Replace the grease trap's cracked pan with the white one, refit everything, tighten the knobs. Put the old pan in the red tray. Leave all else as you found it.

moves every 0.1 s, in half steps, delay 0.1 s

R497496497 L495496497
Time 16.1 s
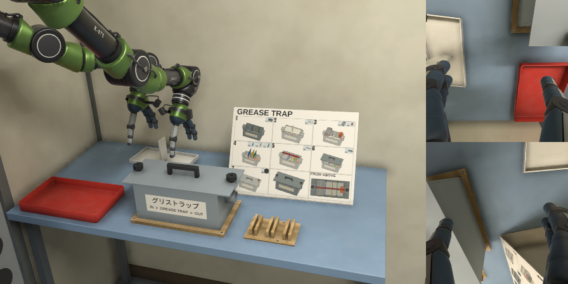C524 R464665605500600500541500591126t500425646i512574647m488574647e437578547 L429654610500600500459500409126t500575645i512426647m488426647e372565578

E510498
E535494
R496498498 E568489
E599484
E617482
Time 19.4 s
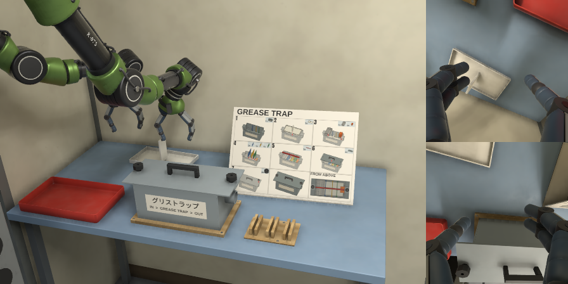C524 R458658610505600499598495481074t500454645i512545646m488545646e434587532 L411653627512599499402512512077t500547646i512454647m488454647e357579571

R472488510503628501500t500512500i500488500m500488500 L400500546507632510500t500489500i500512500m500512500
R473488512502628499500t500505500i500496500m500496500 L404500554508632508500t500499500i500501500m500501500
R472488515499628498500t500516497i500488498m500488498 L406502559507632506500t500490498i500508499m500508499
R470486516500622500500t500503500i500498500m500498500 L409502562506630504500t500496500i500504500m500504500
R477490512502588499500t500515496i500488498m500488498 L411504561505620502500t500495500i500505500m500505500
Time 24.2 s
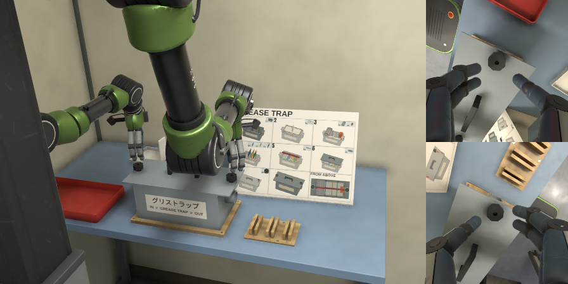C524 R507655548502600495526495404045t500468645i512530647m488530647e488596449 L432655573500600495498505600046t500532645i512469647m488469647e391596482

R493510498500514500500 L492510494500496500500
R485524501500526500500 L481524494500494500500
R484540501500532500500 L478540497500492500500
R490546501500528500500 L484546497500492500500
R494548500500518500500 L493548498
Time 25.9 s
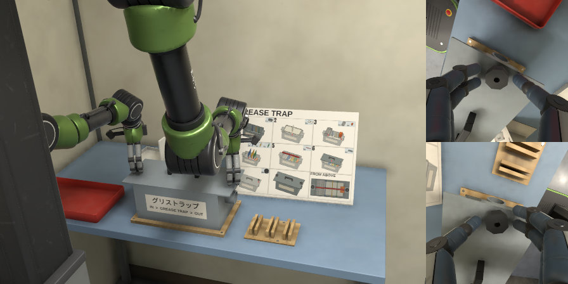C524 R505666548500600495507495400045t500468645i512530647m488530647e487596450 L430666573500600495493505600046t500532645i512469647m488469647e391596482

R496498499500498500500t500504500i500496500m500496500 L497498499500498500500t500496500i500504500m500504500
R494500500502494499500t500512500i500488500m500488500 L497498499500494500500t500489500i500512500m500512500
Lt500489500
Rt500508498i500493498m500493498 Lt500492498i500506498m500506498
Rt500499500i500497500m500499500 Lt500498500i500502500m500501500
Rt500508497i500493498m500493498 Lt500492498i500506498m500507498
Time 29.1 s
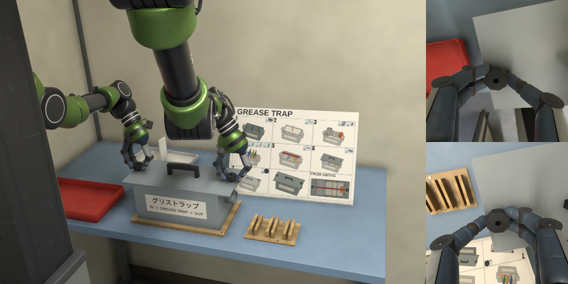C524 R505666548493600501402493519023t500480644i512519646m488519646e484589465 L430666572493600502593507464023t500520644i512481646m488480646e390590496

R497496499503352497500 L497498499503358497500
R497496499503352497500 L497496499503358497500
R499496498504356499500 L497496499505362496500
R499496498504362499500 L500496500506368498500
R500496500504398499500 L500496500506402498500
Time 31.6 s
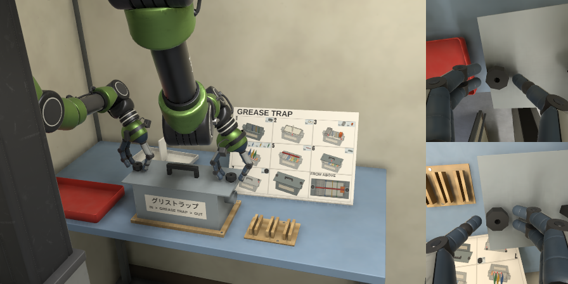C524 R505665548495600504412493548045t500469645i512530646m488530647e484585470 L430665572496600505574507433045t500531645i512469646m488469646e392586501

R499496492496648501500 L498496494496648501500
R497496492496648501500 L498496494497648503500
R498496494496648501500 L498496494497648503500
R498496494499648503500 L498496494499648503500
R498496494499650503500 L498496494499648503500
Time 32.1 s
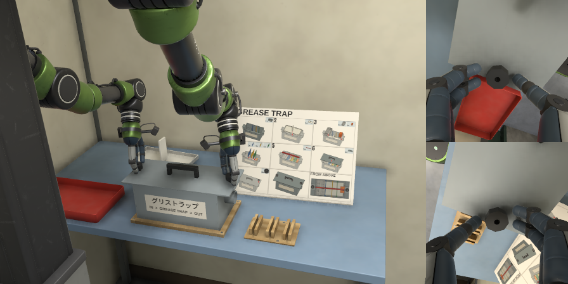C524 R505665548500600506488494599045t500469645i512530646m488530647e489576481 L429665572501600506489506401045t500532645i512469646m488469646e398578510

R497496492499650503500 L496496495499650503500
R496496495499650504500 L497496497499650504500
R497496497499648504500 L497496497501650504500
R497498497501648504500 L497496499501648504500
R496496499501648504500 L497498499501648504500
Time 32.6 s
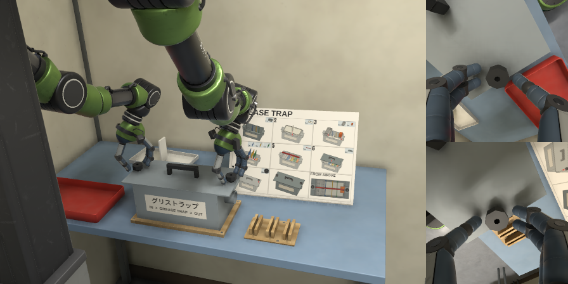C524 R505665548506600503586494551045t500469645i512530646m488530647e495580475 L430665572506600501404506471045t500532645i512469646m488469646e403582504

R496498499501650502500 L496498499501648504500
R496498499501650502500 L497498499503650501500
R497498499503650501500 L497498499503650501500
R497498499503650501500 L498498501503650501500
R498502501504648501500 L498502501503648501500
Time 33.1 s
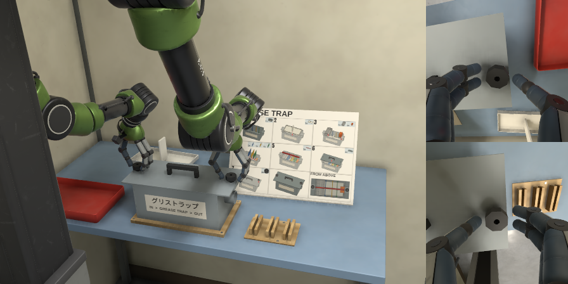C524 R505665547505600496586493450045t500469645i512530646m488530647e492591459 L430665572504600495428506569045t500532645i512469646m488469646e397592489

R499504503504634501500 L498504501504634501500
R499504503504592501500 L499504503504592499500
R499500503504548501500 L501502502504548499500
hold
hold
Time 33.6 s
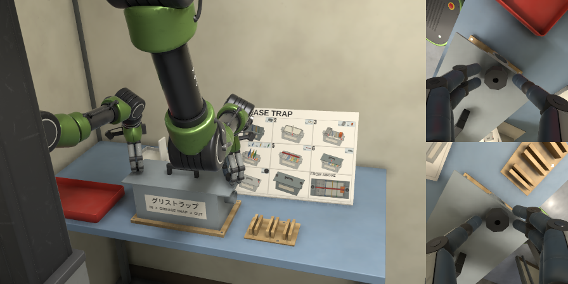C524 R504666548501600495541495409045t500469645i512530646m488530647e489595452 L429666573500600495481505598045t500532645i512469646m488469646e392595483

L499498498
hold
Rt500502500i500499500m500498500 Lt500499500i500501500m500501500
Rt500510500i500490500m500490500 Lt500490500i500510500m500510500
R499498498500496500500t500505499i500496499m500496499 L499498498499496498500t500489500i500512500m500511500
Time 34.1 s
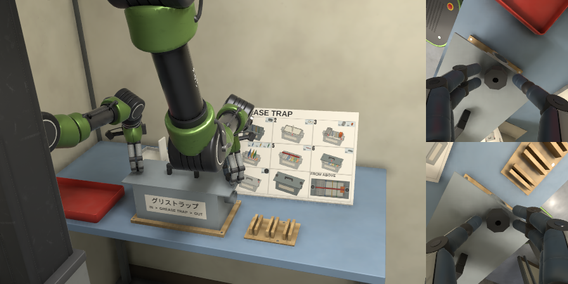C524 R504666548502600496541495409040t500471646i512528647m488528647e489595452 L429665573500600495482505598041t500529645i512471646m488471646e391595483

Rt500501500i500499500m500499500 L499500498500494500500t500499500i500501500m500501500
R501498497500496500500t500505500i500495500m500495500 Lt500489497i500508498m500509498
Rt500504501i500496501m500496501 Lt500477491i500518494m500518494
Rt500505500m500495500 Lt500466483i500527489m500527489
Rt500502500i500498500m500498500 Lt500470484
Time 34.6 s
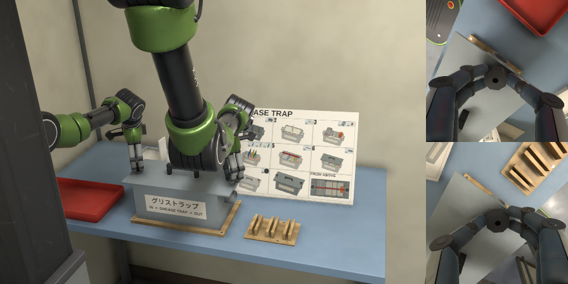C524 R505666548502600495543495410028t500477646i512522647m488522647e489595452 L429666573500600495479505598022t500519644i512480646m488480646e391595483

R499500496500498500500t500513495i500491497m500490497 Lt500471485m500524490
R499500496499468498500t500523490i500483494m500482494 L499496496499468498500t500472486i500524491m500523491
R499500496499426498500t500524488i500483493m500481492 L498496494499426498500t500473487i500523491
R498498494499386498500t500523490i500484494m500482493 L498496494502386499500
R498498494500364500500t500522491i500485495m500483494 L498496494503364501500t500474487m500522491
R498496494501354502500t500523490i500484494m500482493 L498496494501354502500i500522492m500522492
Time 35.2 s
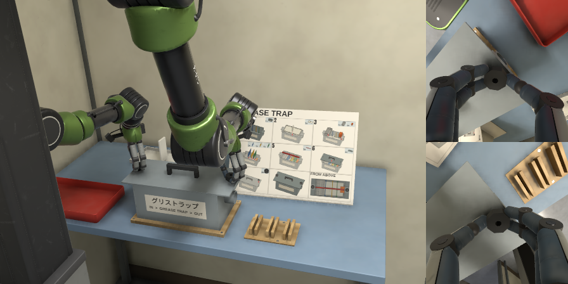C524 R504666548505600496569494428023t500480644i512519646m488520646e490593455 L429666573503600495450506586022t500519644i512480646m488480646e394594486

R500496494501350502500 L498496494501352502500t500474488m500521492
R500496494499350503500 L501496496501350502500
R501496496499350503500 L501496496501350502500
R501496496499350503500 L501496496498350501500t500475488i500521492
R503496495498350501500 L501496496498350501500m500520492
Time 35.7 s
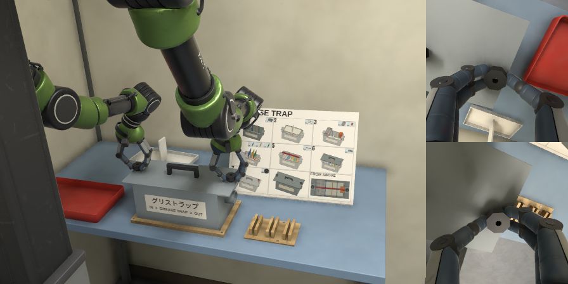C524 R504666548506600502597493523022t500480644i512519646m488520646e495584471 L429666572506600501400506500022t500519644i512480646m488480646e402585499

R503496495498350501500 L501496497498350501500t500476489i500520492
R503496495497350499500 L501496497498350501500
R503496495497350499500 L501496497497350499500
R503496495497350499500 L501498497497350499500
R501496497497350499500 L501496497499350498500
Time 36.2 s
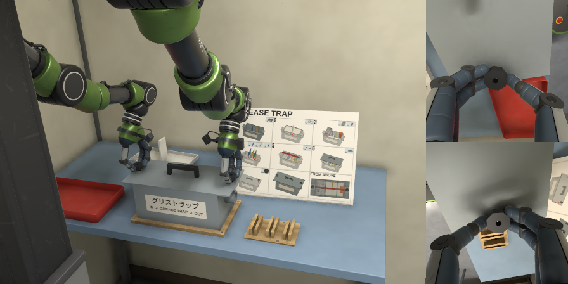C524 R505666547500600507517493598022t500480644i512519646m488520646e491574483 L429666572502600506460506408022t500519644i512480646m488480646e401576512

R501496497499350496500 L501496497499350498500
R501496497499352496500 L500496500499350498500
R501496497499352496500 L500496500499350496500
R501496497499352498500 L500496500501350496500
R499496498501350497500 L500496500501350497500
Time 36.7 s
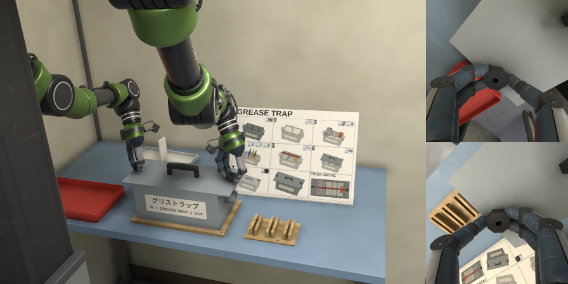C524 R505666547495600504430493571022t500480644i512519646m488520646e486581475 L430666572496600505551506414022t500520644i512480646m488480646e394583506

R499496498501350497500 L498496501501350497500
R499496498501350497500 L498498501501348497500
R497498499501352497500 L496496499501348497500
R497498499504352499500 L496496499503350497500
R497496499504356499500 L496496499503354497500
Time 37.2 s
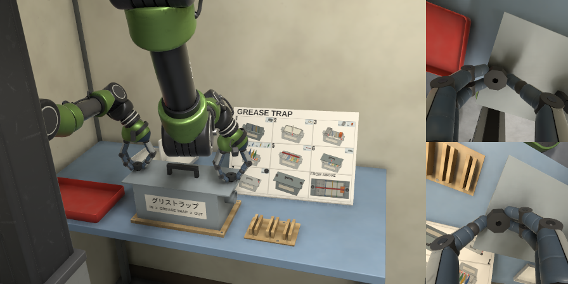C524 R505666548494600498404493473022t500480644i512519646m488520646e483592459 L430666572493600499600507503022t500520644i512480646m488480646e388592491

R497496497504362499500 L497496499503360497500
R497496499504386499500 L497496499504384499500
R499496498504426499500 L497496499504426499500
R499496498504464501500
hold
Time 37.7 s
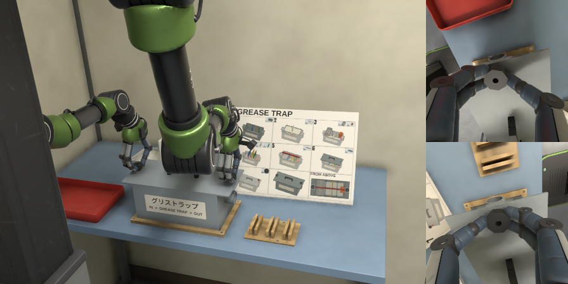C524 R505666548499600495462494408022t500480644i512519646m488520646e485596449 L430665573497600495559506581022t500520644i512480646m488481646e387596482

hold
hold
R499496498500504500500t500518493i500487495m500485494 L499496496502502499500t500480492i500516494m500516494
R499496496500506500500t500507498i500495499m500494499 L499496496502504499500t500492497i500506498m500506498
Rt500499500i500501500m500501500 Lt500501500i500499500m500499500
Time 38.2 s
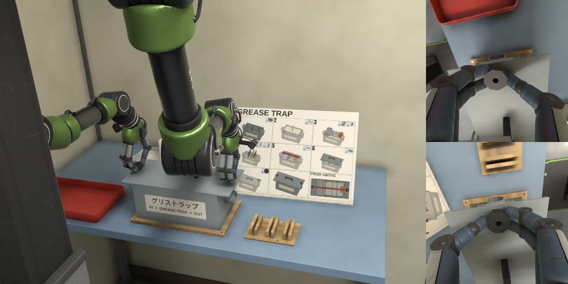C524 R505666548498600495464495407023t500480644i512519646m488521646e485596449 L430665573497600496557505582023t500520644i512480646m488481646e387596481

R499494496500510500500t500498500i500502500m500502500 L499494498500510500500t500502500i500498500m500498500
R499494496500544500500t500497500i500503500m500503500 L499494496500544500500t500502500i500497500m500497500
R501494496500584500500t500497500i500504500m500504500 L499494496501584502500t500503500i500496500m500496500
R501496497500618500500t500492500i500508500m500507500 L499496496501618502500t500508500i500492500m500491500
R501498497500636500500t500491500 L501498497500636500500t500509501
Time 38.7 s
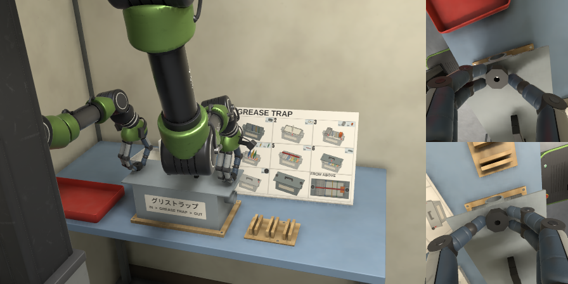C524 R505665547497600495445494417031t500475645i512523646m488524647e484596450 L429665572495600496573506568030t500524644i512477646m488477646e387596482

R502496499500644500500t500492500i500506500 L502498499499646498500t500508501
R502498499499648498500t500498500m500502500 L502496499499648498500t500502501
R502496499499650498500 L501496497499650498500
R501496497499650498500m500501500 L501496497497648499500m500500501
R501496496497648499500 L501496496497648499500
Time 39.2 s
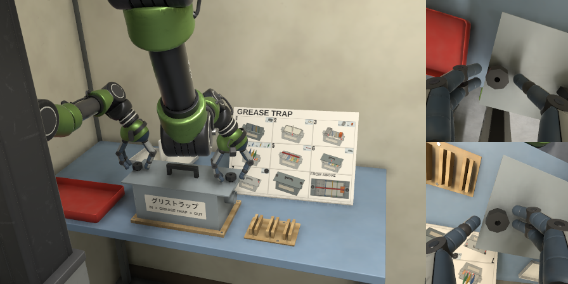C524 R505665547493600502401493512045t500468645i512530646m488530647e484588466 L429665572494600503594507465046t500532646i512470646m488469646e390589497

R500496494497648499500 L501496496498648501500
R498496494496648501500 L498496494498648501500
R498496494498648501500 L498496494497648503500
R498496494498648501500 L498496494497648503500
R497496492497650503500 L498496494497650503500
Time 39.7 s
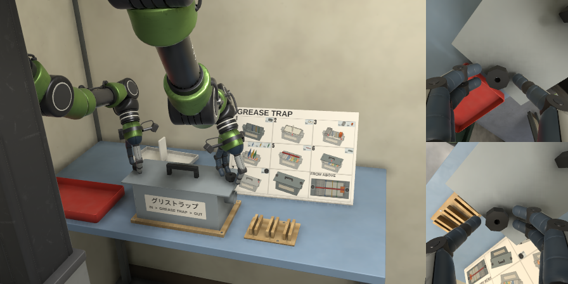C524 R504665548498600506461493592045t500468645i512530646m488530647e488577480 L429665572500600507516507402045t500532646i512470646m488470647e398579510

R497496492497650503500 L496496495499650503500
R498496494499650503500 L496494495499650503500
R496496495499648503500 L497496497501648504500
R497496497501648504500 L497496497501648504500
R497496497501648504500 L497498497501648504500
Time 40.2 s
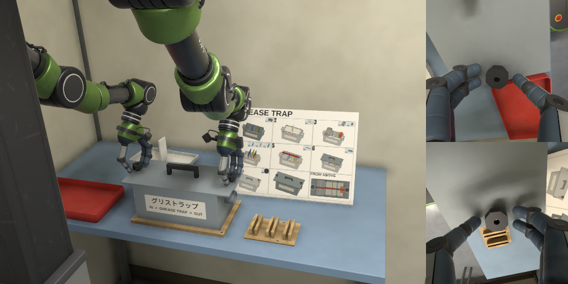C524 R505665547504600505553494585045t500468645i512530646m488530647e494576481 L429665572505600504429506430045t500532646i512470646m488470647e403578509

R497496499501650504500 L497496499501650504500
R497496499501650504500 L497498499501650504500
R496498499503650501500 L498498501503650503500
R497498499503648501500 L498498501503650501500
R497498499503648501500 L498498501503648501500
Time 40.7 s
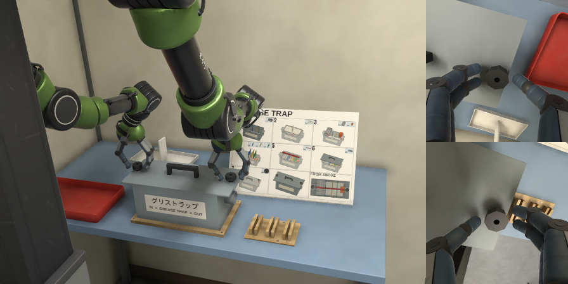C524 R505665547506600498599494485045t500468645i512530646m488530647e493589463 L429665572505600497407506537045t500532646i512470646m488470647e399589493

R498500501503650501500 L498500501503648501500
R498502501504644501500 L498502501504644501500
R499502503504606501500 L498502501504606501500
R499500503506560500500 L499500503506560498500
hold
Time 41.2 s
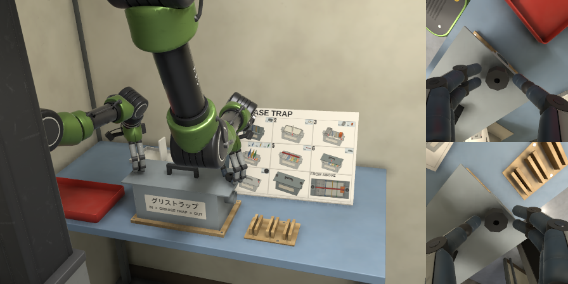C524 R504665547502600494546494411045t500468645i512530646m488530647e489595452 L429665572500600494476506597045t500532646i512470646m488470647e392595483

hold
hold
R499498498500500500500 L499498498500500500500
hold
R499498496t500507500i500493500m500493500 Lt500492500i500507501m500508500
R499500496500496500500t500511500i500489500m500488500 L499498496500496500500t500488500i500511501m500512500
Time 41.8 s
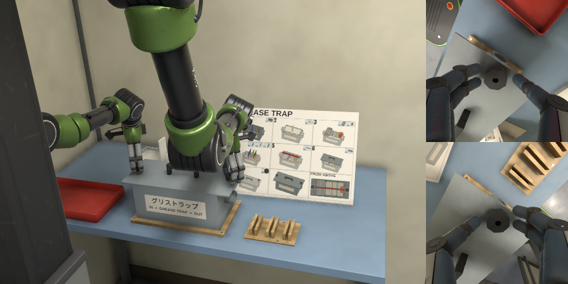C524 R504665548502600496541495409045t500468645i512530646m488530647e488595451 L429665573501600495481505598045t500532646i512470646m488470647e391595483

R499500498500494500500t500511500i500489500 Lt500492500i500507501m500507500
Rt500507499i500495499m500494499 L499498498500496500500t500491497i500507498m500508498
R499498498t500518493i500487495m500486495 Lt500482493i500514495m500515495
Rt500528486i500478491m500477490 Lt500484494i500512496m500514496
Rt500528486m500476490 Lt500483494i500512496m500514495
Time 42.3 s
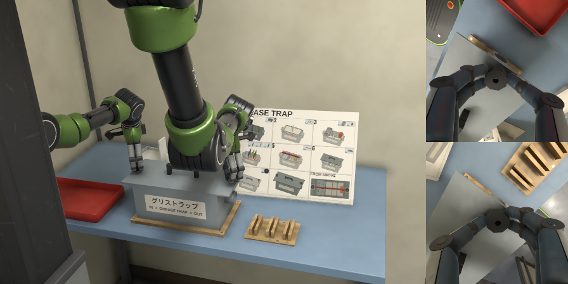C524 R504666548502600496543495410024t500479644i512520645m488520646e489595452 L429665573501600495479505598024t500521644i512480646m488480646e391595483

Ri500478492 Li500512496m500514495
R499496496500480500500t500527487 L499498496500480500500
R499496496499438498500 L499498496500438500500t500485494
R499496496499398498500i500479492 L499498496500396500500
R499496496500370500500 L499498496500370500500
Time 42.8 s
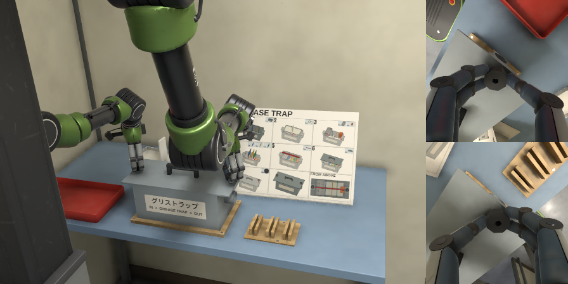C524 R504666548503600495559494419022t500480644i512519646m488519646e490593454 L429666573502600495462506592023t500520644i512480646m488480646e393594485

R499496496501356502500t500526488i500480492m500478491 L499496496500358500500t500484494i500512496m500514495
R501496496501352502500 L499496496501352502500t500481492i500515495m500516494
R501496496501350502500 L499496496501350502500t500478490i500517494m500519493
R501496496499350503500t500525488 L499496496501350502500t500477490m500520493
R501496496499350503500 L499496496500352500500i500518494
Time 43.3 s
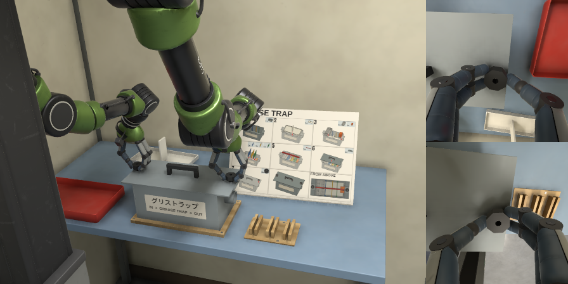C524 R504666547507600501600493507022t500480644i512519646m488519646e495585469 L429666572506600500402506517023t500520644i512480646m488480646e401586498

R501496496498350501500 L501496496498352501500
R501496496498350501500 L501496497498352501500
R501496496497350499500 L501496497497350499500
R503496495497350499500 L501496497497350499500t500478491i500516494m500518493
R503496497497350499500 L499496498497350499500
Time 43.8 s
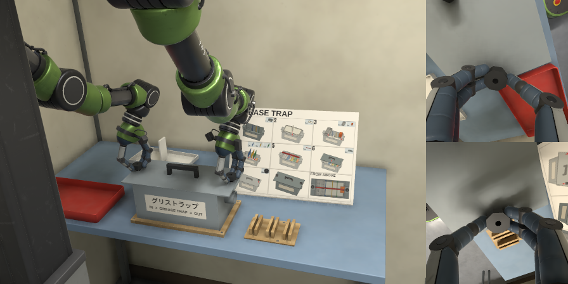C524 R504666547503600506552493585022t500480644i512519646m488519646e494576481 L429665572504600505429506430023t500520644i512480646m488480646e403578509

R503496497497350499500 L499496498497350499500
R501496497497350499500 L499496498499350498500t500479491
R501496497499350496500 L499496498499350498500
R501496497501350496500 L499498498501350496500
R501496497501352496500 L499498498501350496500
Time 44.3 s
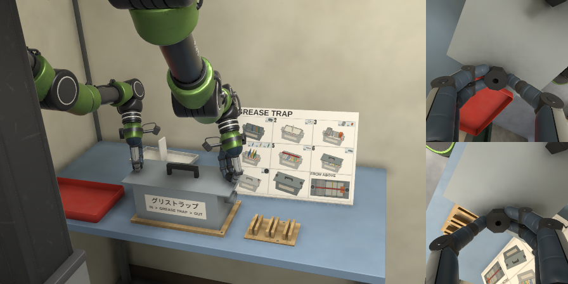C524 R505666547495600505443493582022t500480644i512519646m488519646e486581476 L430665572496600506536507407023t500520644i512480646m488480646e395582507

R501496497501352497500 L499496498501350496500
R499496498501352497500 L497496499501350496500
R499496498501350497500 L497496499501350497500
R499496498501350497500 L497496499501350497500t500480491i500515494
R499496498501350497500 L497496499503350497500m500517493
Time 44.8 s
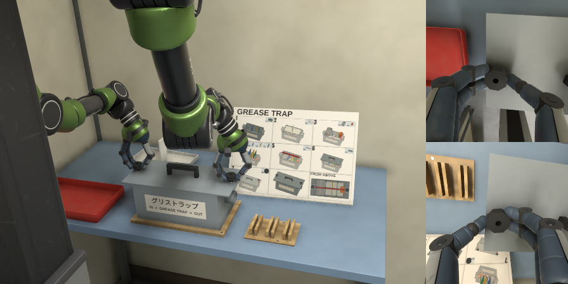C524 R505666548493600499401493490022t500480644i512519646m488519646e483591460 L430665572493600500599507485023t500520644i512481646m488481646e388592492

R499496498504354499500 L497496499503352497500
R497496497504360499500 L497496497503358497500t500478491i500515494m500518493
R499496498504376499500 L497496499504374499500t500476490i500516494m500519493
R499496498504414499500 L499496498506414498500t500475489i500517493m500519492
L499496498504454499500
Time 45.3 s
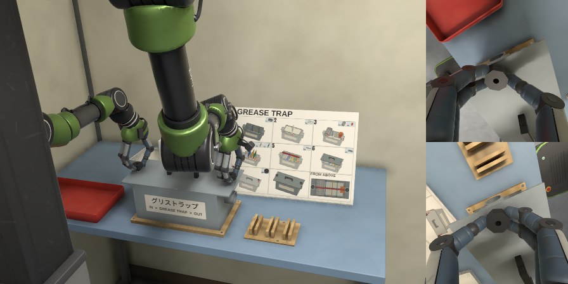C524 R505666548498600494453494412022t500480644i512519646m488519646e485596450 L430665573496600495567507574023t500521644i512481646m488481646e387596482

L499496498504482499500
hold
hold
Rt500524490i500481493m500479492 Lt500477490i500516494m500518493
R499496498501502502500t500512496i500491497m500490497 L499496498500504500500t500489496i500508497m500509497
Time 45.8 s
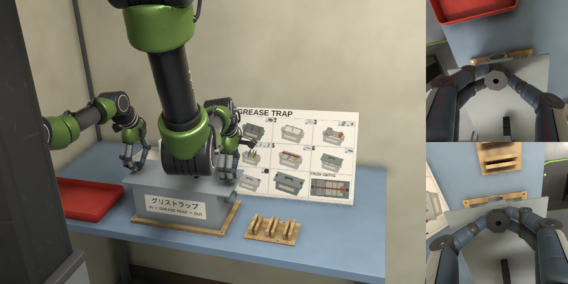C524 R505666548499600495464495407022t500480644i512519646m488519646e485596449 L430665573497600496556505582023t500520644i512481646m488481646e387597481

R499496496501504502500t500499500i500500501m500500501 L499496498500506500500t500501500i500500501m500500501
Rt500499500i500501500m500501500 Lt500502500i500499500m500499500
R499496498502510499500t500498500i500503500m500502500 L499496498500510500500t500503500i500498500m500498500
R499496498500544500500t500497499i500504499m500503499 L499496496501542502500t500503500i500497499m500496499
R501496496500584500500t500493500i500509500m500508499 L499496496501582502500t500508501i500492500m500491500
